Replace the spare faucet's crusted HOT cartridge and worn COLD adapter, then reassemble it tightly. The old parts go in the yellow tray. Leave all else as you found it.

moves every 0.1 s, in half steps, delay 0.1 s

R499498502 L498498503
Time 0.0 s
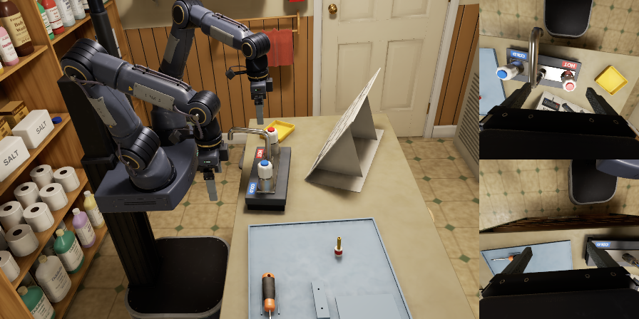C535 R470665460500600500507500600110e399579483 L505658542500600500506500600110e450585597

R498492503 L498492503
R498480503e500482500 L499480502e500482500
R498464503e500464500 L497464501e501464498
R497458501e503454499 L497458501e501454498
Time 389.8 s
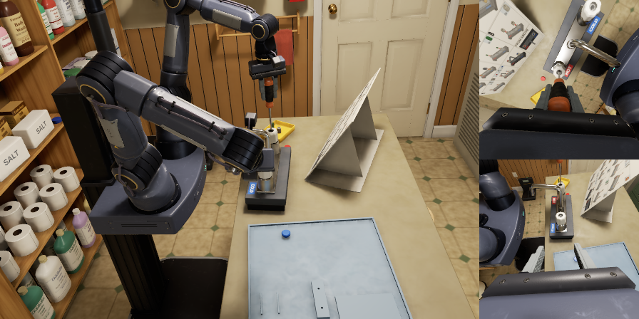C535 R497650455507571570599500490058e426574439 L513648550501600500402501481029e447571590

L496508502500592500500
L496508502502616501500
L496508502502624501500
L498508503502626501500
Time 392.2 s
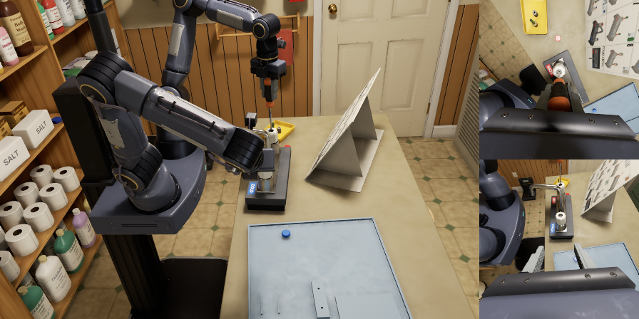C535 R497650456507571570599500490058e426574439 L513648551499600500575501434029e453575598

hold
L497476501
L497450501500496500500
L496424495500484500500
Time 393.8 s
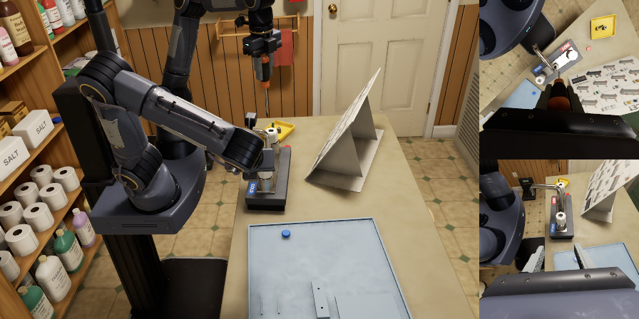C535 R497650456507571570599500490058e426574439 L509621529499600501569500573029e456573585

L489496461498416499500
L489500461498416499500
L489502461500416500500
L491506462500418500500
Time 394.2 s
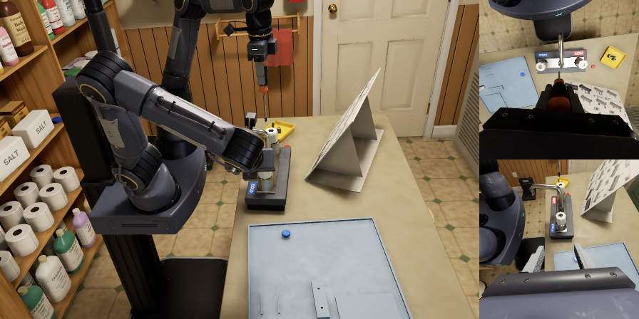C535 R497650455507571570599500490058e426574439 L507621521499600500516500599029e457572579

L491508462500418500500
L491510462498414499500
L491514462500418500500
L489520461500416500500
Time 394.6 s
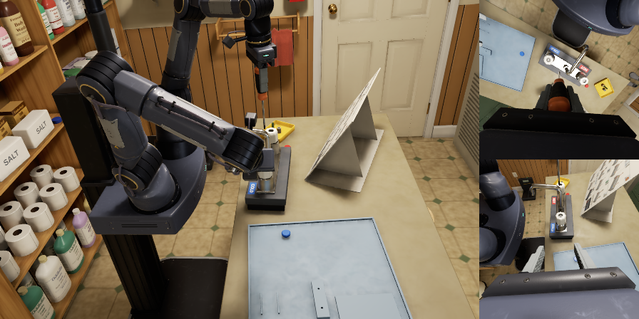C535 R497650455507571570599500490058e426574439 L506623512499600500458499591029e457572573

L491526462501418498500
L489534461501416498500
L490546463498420499500
L491564469498432499500
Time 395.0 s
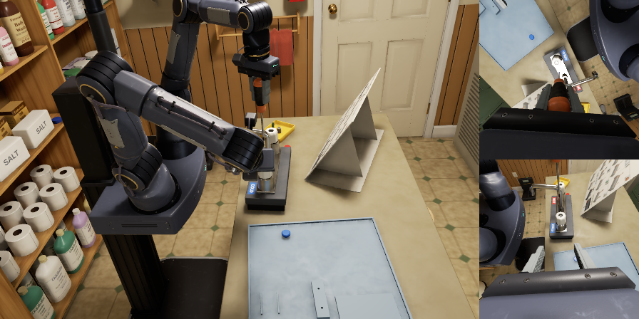C535 R497650455507571570599500490058e426574439 L504630504500600500415499553029e457572566

L493574477498448499500
L496566488500470500500
L498544499
L498522503
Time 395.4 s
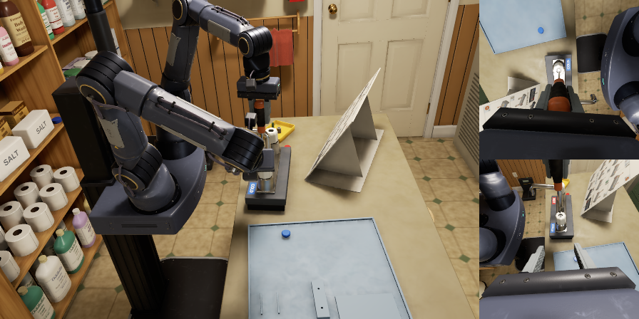C535 R497650455507571570599500490058e426574439 L504643500499600500405499531029e457573562

hold
hold
L496498502500498500500
hold
hold
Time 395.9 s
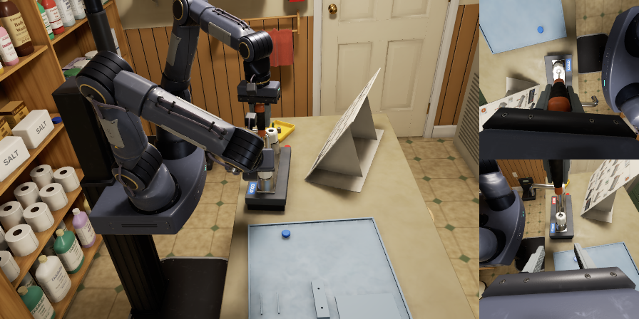C535 R497650455507571570599500490058e426574439 L504645500499600500405499531029e457573562

L501504503
L501510503
L500512504
L498510503498508499500
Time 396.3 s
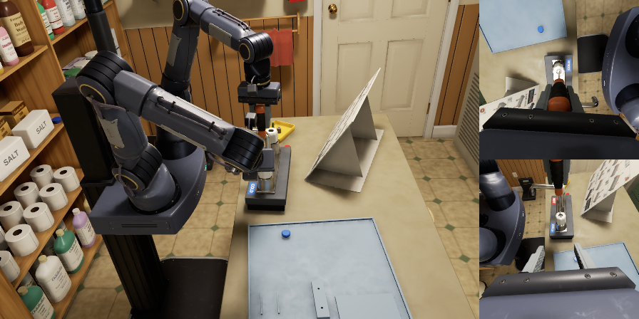C535 R497650455507571570599500490058e426574439 L504646500499600500405499531029e458573562

L498506503500546500500
L496506502500586500500
L498506503500610500500
L497504505500612500500e526510518
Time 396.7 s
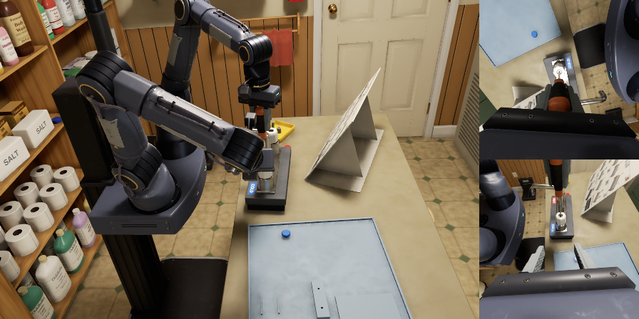C535 R497650455507571570599500490058e426574439 L504647500500600500424500565029e460574564

L497504505500614500500
L499504506502616501500
L500504504502614501500
L500504504502614501500
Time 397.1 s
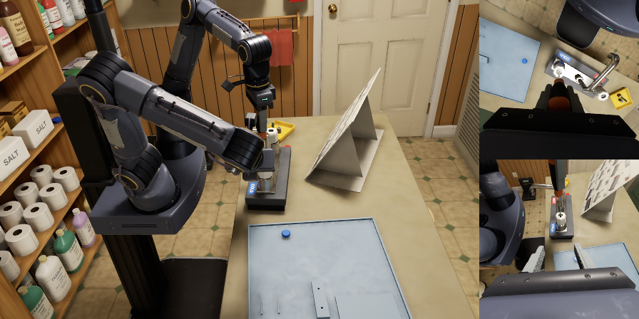C535 R497650455507571570599500490058e426574439 L504647501500600500494500600029e465576568

L499504506500616500500
L499504506500616500500
L500504504500616500500
L500504504503616499500
